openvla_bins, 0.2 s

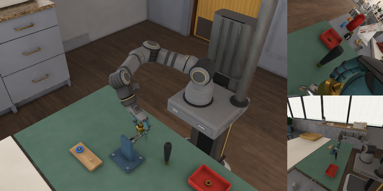R -11 130 1051, 0 77 64, 67 48 -57, 45, tips 12 10 104, 20 67 106, 5 68 105. Base. Camera 899, 0 -77 -64

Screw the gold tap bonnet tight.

128 128 128 129 67 77 115 128 132 128 128 124 128 128 124 128 128 128 128
